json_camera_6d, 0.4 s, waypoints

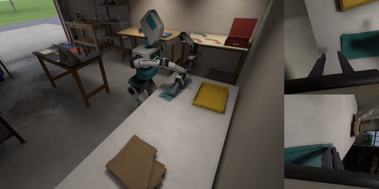R 308 -15 1346, -48 85 -24, -47 -48 -74, 6. L 554 -294 1579, 5 79 61, -62 50 -60, 46. Base. Camera 872, -5 -79 -61
{"right": {"position": [0.308, -0.015, 1.346], "rotation": [0.744, 0.241, -0.623, -0.469, -0.475, -0.744], "gripper": 0.006}, "left": {"position": [0.554, -0.294, 1.579], "rotation": [0.781, 0.351, -0.517, -0.623, 0.503, -0.599], "gripper": 0.046}, "base": [0.000, 0.000, 0.000]}

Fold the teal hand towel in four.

{"right": {"position": [0.301, -0.022, 1.333], "rotation": [0.744, 0.241, -0.623, -0.469, -0.475, -0.744], "gripper": 0.040}, "left": {"position": [0.554, -0.294, 1.579], "rotation": [0.780, 0.351, -0.518, -0.623, 0.502, -0.599], "gripper": 0.046}, "base": [0.000, 0.000, 0.000]}
